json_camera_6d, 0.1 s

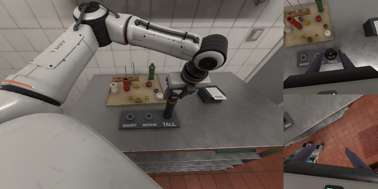R 475 147 105, 0 73 68, 81 40 -43, 128. L 151 10 457, -2 40 91, 100 -4 4, 64. Base. Head 36 43. Camera 503, 0 -73 -68
{"right": {"position": [0.475, 0.147, 0.105], "rotation": [0.585, -0.554, 0.592, 0.811, 0.401, -0.427], "gripper": 0.128}, "left": {"position": [0.151, 0.010, 0.457], "rotation": [-0.055, -0.914, 0.402, 0.998, -0.041, 0.043], "gripper": 0.064}, "base": [0.000, 0.000, 0.000], "head": [0.625, 0.752]}

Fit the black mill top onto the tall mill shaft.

{"right": {"position": [0.475, 0.147, 0.105], "rotation": [0.586, -0.554, 0.592, 0.811, 0.401, -0.427], "gripper": 0.128}, "left": {"position": [0.151, 0.010, 0.458], "rotation": [-0.055, -0.914, 0.402, 0.998, -0.041, 0.043], "gripper": 0.064}, "base": [0.000, 0.000, 0.000], "head": [0.625, 0.752]}
